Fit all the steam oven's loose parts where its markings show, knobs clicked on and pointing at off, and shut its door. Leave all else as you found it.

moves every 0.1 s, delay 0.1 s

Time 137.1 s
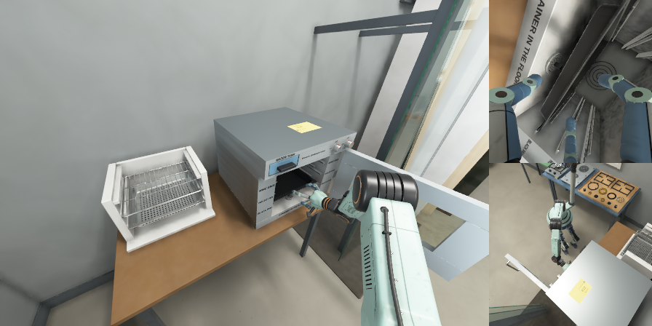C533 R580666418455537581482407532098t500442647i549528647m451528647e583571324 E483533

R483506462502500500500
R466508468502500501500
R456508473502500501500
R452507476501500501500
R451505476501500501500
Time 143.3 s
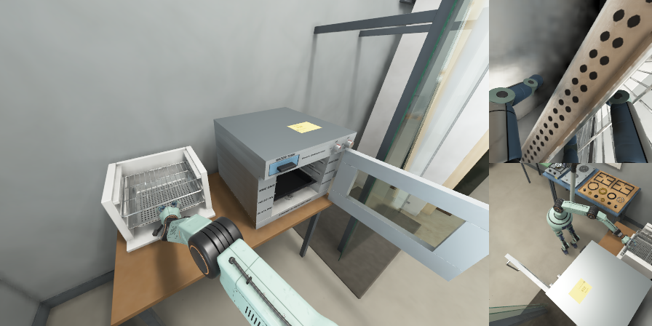C533 R402676405455537581482407533057t500444647i523513647m477513647e484601310 E483533

R497502506i495497500m504498500
R497502505i495497500m505498500
R498503504i495497500m505498500
R498502503i495497500m504497500
R498501502i495497500m504497500
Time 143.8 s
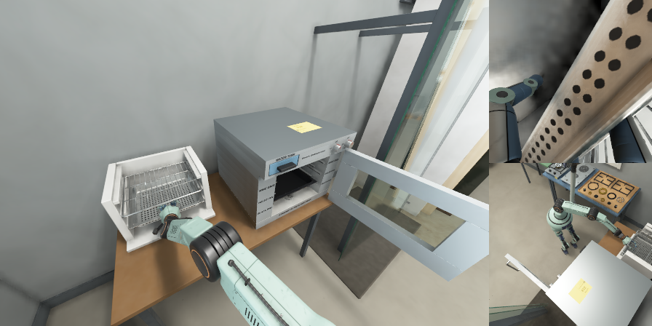C533 R401677407455537581482407533047t500444647i516509647m483510647e484605310 E483533

R499501501i495497500m504497500
R500502501i495497500m505497500
R499502502i495497500m505497500
R499502502i494497500m505497500
Ri494497500m505497500
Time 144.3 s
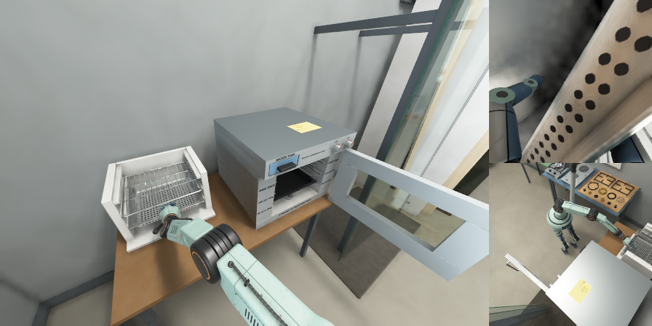C533 R400678408455537581482407533038t500444647i510505647m488507647e484607310 E483533

R500501500i494497499m505497499
Ri496497499m505497500
Rt500501499m502499499
Rt500512499i485490490m514492491
Rt500529495i470482473m529483475
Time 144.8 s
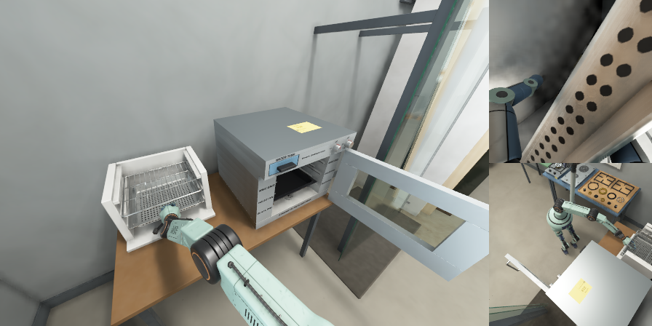C533 R400678408454537581482407532029t500447647i505504648m493504647e484608310 E483533

Rt500543487i459475451m540477455
Rt500503501i500501500m502500501
R500505499501500500500t500498504i501504501m501504502
R500504499502500501500t500501502i487497492m511499494
R500498501504500502500t500525490i468484471m529486473
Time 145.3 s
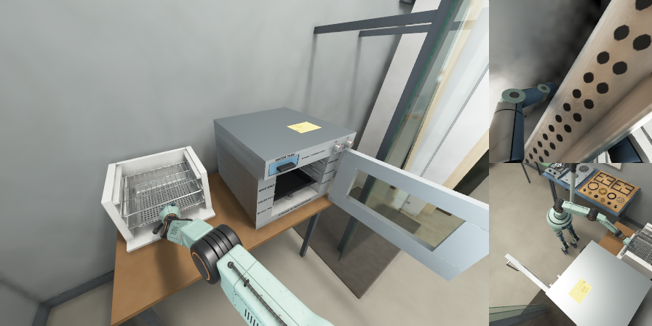C533 R400678409454535582483406531015t500467646i507501647m494501647e484608310 E483533

R500495500505500503500t500502501i498501500m502501501
R500495499505500503500t500495503m501504502
R500494500505500503500t500509497i481495487m518496489
R500496500t500527486i464484465m534485467
Rt500538476i457479447m541480449
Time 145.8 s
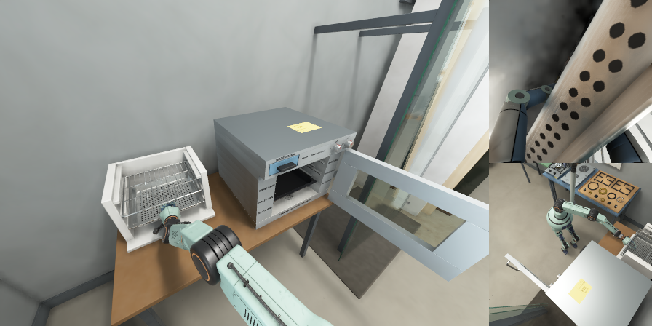C533 R400675408453526584487403523008t500475645i505498646m495498645e484608310 E483533

Rt500531479i459483451m540484453
Rt500532479i458483451
R501499498m540484454
R505499491
R511498481500500500500
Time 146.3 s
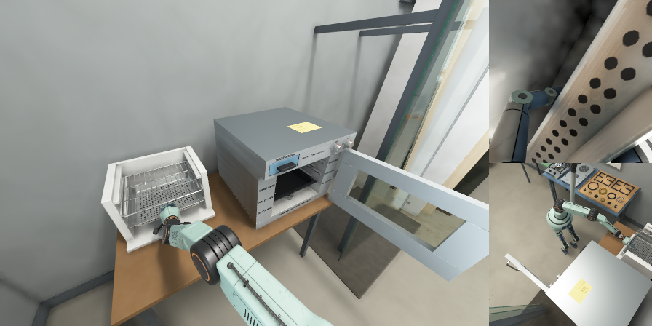C533 R401675407453525584488403522006t500479644i504496644m495496644e484607309 E483533

R517497470501500500500
R521498462
R524498457501500501500
R525498454
R526497453
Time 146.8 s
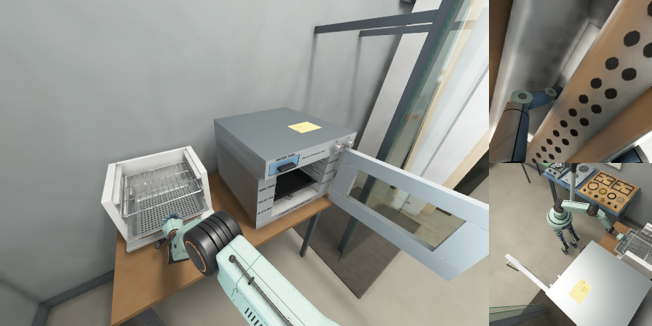C533 R411675388452524584488403521007t500479644i504495644m495495644e484591307 E483533

R526497452502500501500
R527498451
R527498452
R526497453502501501500
R526498453
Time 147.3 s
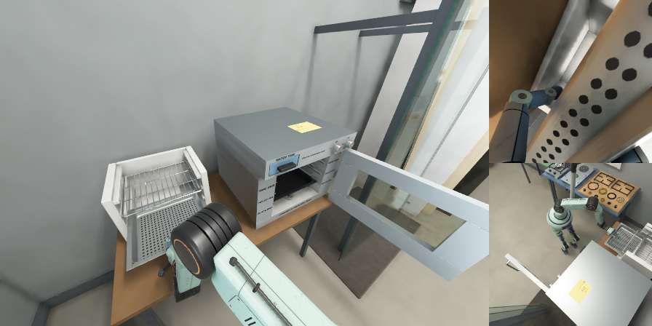C533 R426674362452524584488403520007t500479644i504495644m496495643e484578300 E483533

R526498452503500502500
R526496452
R525491455
R524483458503501501500
R520469467
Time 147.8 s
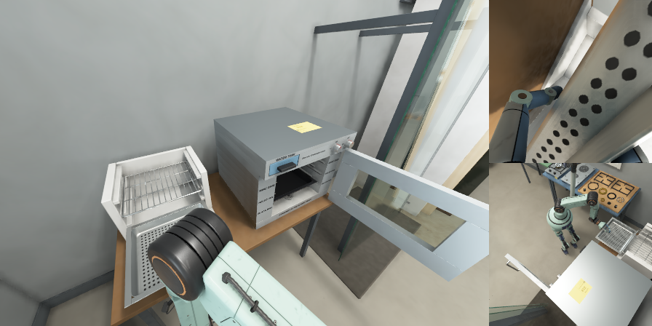C533 R442670334452522585489403519008t500479644i504494644m496494643e480570288 E483533

R516456478
R512448489502500502500
R510444496502499502500
R508442502
R507443507503499501500
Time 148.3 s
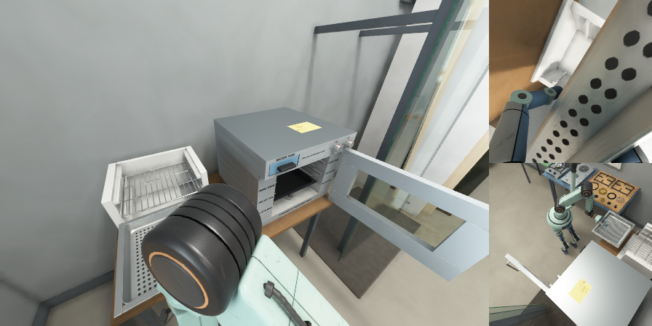C533 R448647328451522584489403519008t500478644i504494644m496494643e491550281 E483533

R508443511503498501500
R509444514502497501500
R509446517502497501500
R509448519503498502500
R510449521503498502500
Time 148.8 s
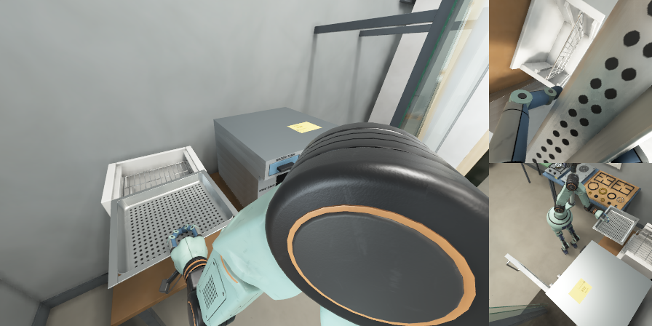C533 R453615336447522582488402518008t500478644i504494644m496494643e526525271 E483533

R512450523502497502500
R515452525502497501500
R517453527502497501500
R519455529502497501500
R522458531502497502500
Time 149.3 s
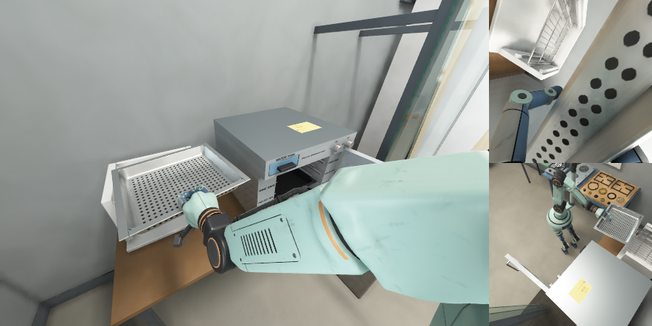C533 R460592349442521579487402517008t500478644i504494644m496494643e545519261 E483533

R526462532502497502500
R530466532502497501500
R535470532503497501500
R538475532502498501500
R540480530502498501500
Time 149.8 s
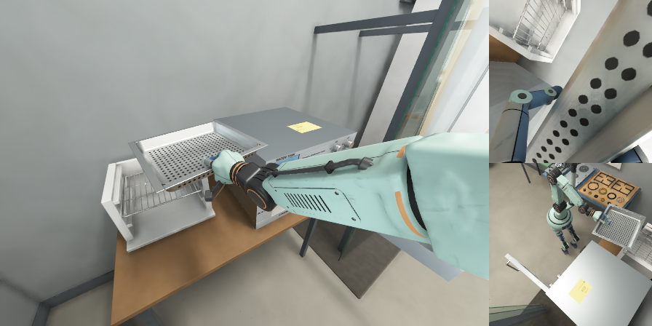C533 R478573369437521575486402516008t500478644i504494644m496494643e550518253 E483533

R544484529502498501500
R547488527501498501500
R549491524501498502500
R549494521502498502500
R551496518
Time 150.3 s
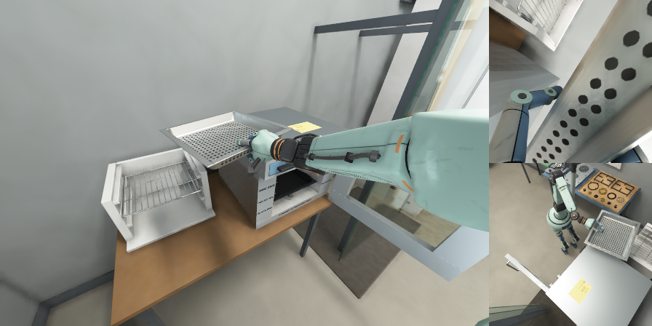C533 R504567383433521572486402515008t500478644i504494644m496494643e547518258 E483533

R552497515
R553498511502500501500
R553500506
R553501501
R554501495502501502500
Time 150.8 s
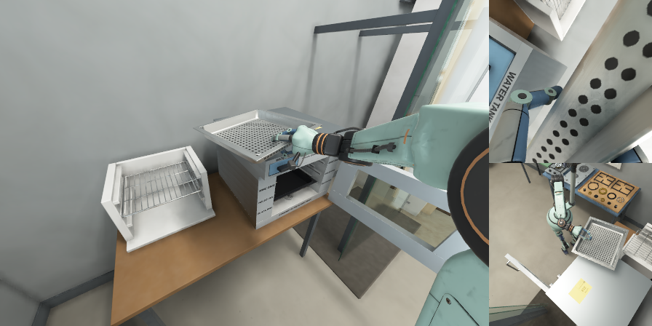C533 R530568388433521571485402515008t500478644i504494644m496494643e549520265 E483533

R552501491502502502500
R551501484502503502500
R549501479
R546500474502503501500
R543500470501504501500
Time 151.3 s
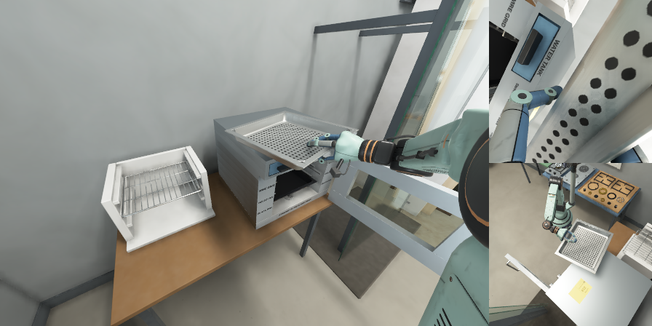C533 R561569378436521574486402516008t500478644i504494644m496494643e553520268 E483533

R540500466502504502500
R538501463502504502500
R537502462502504501500
R535504461502504501500
R534507461502505501500
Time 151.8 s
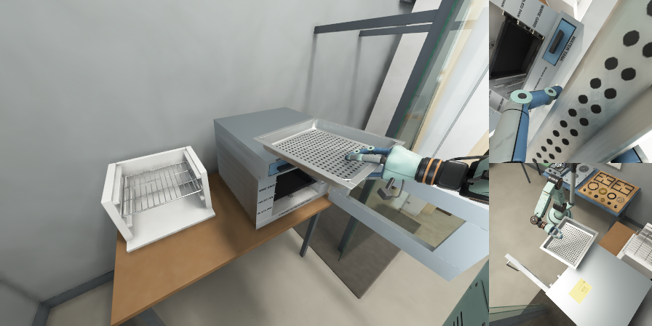C533 R584570358442521578487402517008t500478644i504494644m496494643e555519265 E483533

R534511462502505501500
R533519465502504501500
R531527469502504501500
R528535478502504501500
R525543487502503501500
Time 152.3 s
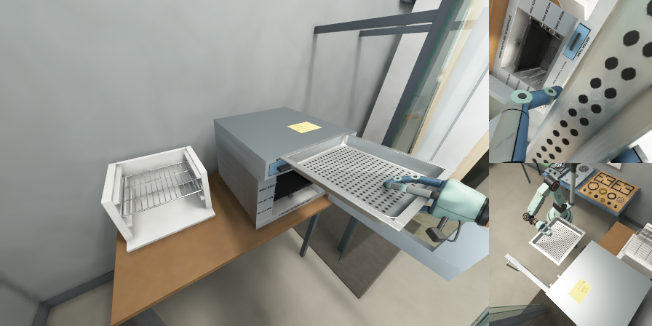C533 R600581340448521583489402518008t500478644i504494644m496494643e561520265 E483533

R521549496502502501500
R517551502501502501500
R513551507501502501500
R510551511
R508551515
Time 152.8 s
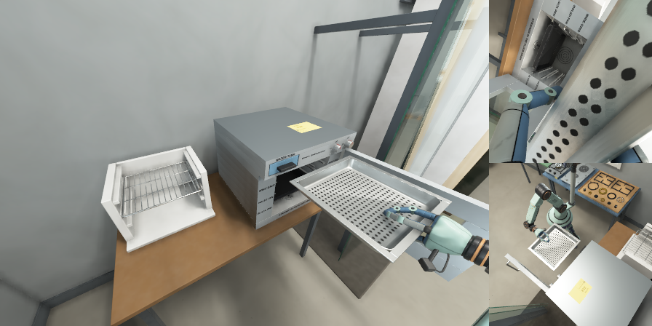C533 R610608341451521585490402518008t500478644i504494644m496494643e584528273 E483533

R506551517
R505549518
R503548520
R501547523
R499545525
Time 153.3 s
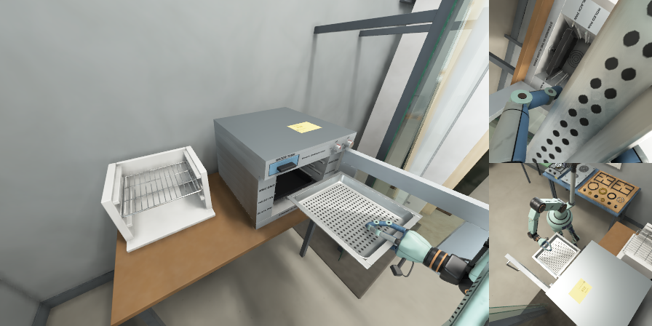C533 R613639352451521585490402518008t500478644i504494644m496494643e605548290 E483533

R497539526
R495531526
R494517522502501501500
R493508517
R496501509
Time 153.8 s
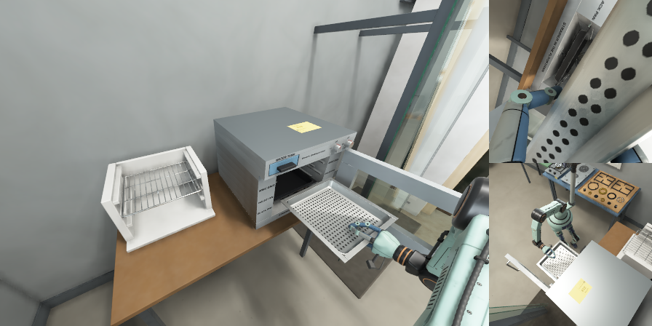C533 R611654364452521585490402518008t500478644i504494644m496494643e609561299 E483533

hold
hold
hold
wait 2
R499498499503500502500
hold
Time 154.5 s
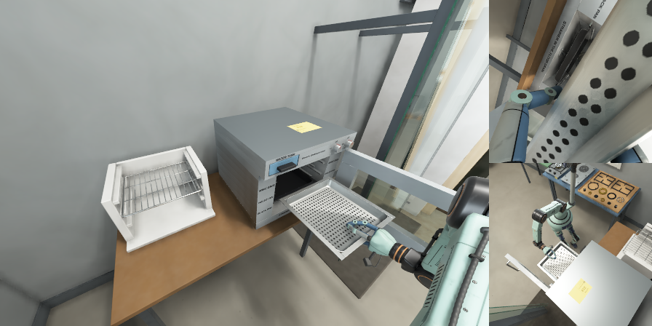C533 R610655366452521585490402518008t500478644i504494644m496494643e608561301 E483533

hold
hold
R498498505
R496499510
R496499512
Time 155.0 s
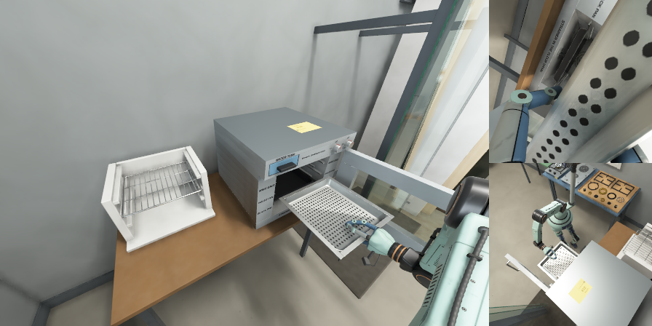C533 R609655368452520585490402517008t500478644i504494644m496494643e607562302 E483533

R495499512
R494499512501500502500
R494500513
R493500514502500501500
R492500513
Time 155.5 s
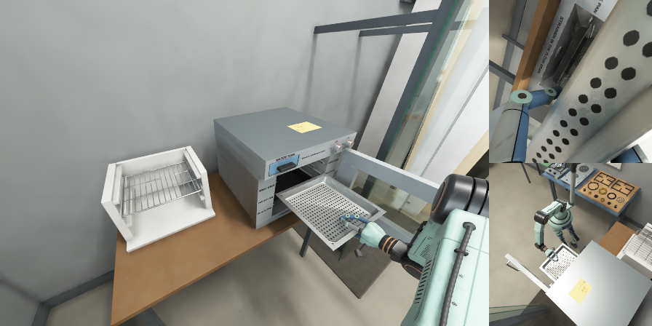C533 R606655375451520585491402518008t500478644i504494644m496494643e605563305 E483533

R491500514
R490501516
R490501518
R488501521
R486500525
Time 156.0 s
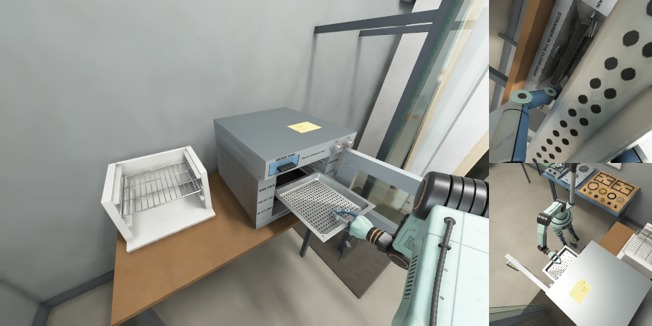C533 R601656384451520585491402518008t500478644i504494644m496494643e601565310 E483533

R484499528
R481499533
R478498539
R476498542
R476498543
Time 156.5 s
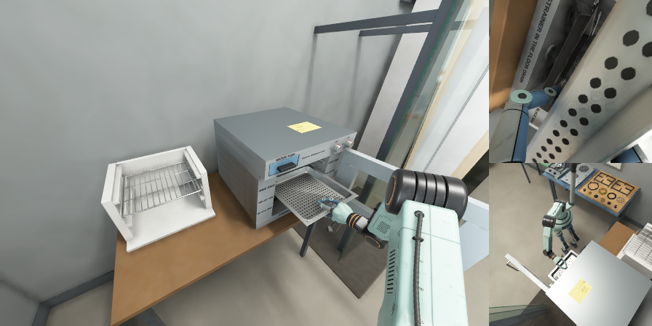C533 R590657403451520585491402518008t500478644i504494644m496494643e592568317 E483533

R476498542
R476498542
R476498542
R477498541501501500500
R479499539498501499500
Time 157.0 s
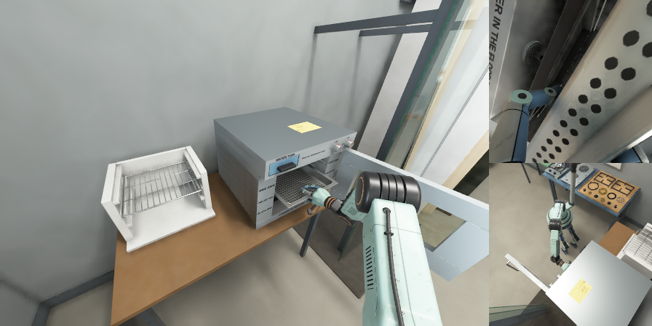C533 R577657426451520585491402518008t500478644i504494644m496494643e582575326 E483533

R480501535496500498500
R481503533495500496500
R483504532494501496500
R485505527494501496500
R489506521494501496500
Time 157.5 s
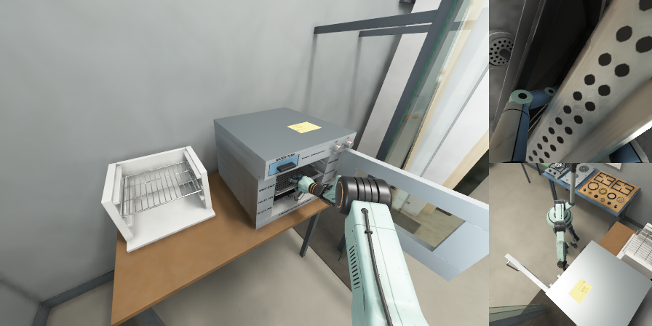C533 R566658446452529583486404525006t500479644i504496644m496495643e574582331 E483533

R494506512
hold
hold
hold
R499507500496500498500t500529482i463484459m535485462
R500506500495500498500t500512494i485495485m514496487
